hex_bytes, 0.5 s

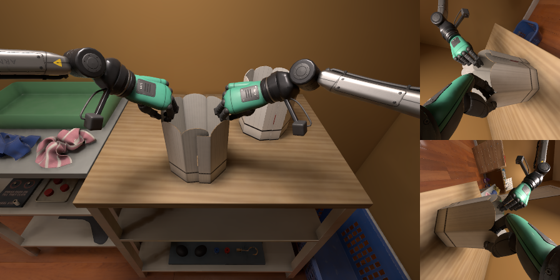R 51 337 465, -21 81 55, -97 -12 -21, 4, tips 15 38 124, 23 58 125, 7 57 126, -10 43 56, -22 41 51. L -128 323 453, -5 85 52, -100 -4 -3, 5, tips 16 -37 124, 24 -58 125, 7 -56 125, -10 -43 56, -22 -41 51. Base. Head 0 36. Camera 1319, 0 67 74, 100 0 0

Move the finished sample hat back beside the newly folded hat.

800800800800800800BF77FF7AE80080C8557FF8008497FE8027EC86F8027EA860800800800800800800BDE7F28568007FD7B77FF7F37AC7FE80281386E7FF80A84A800800800800800
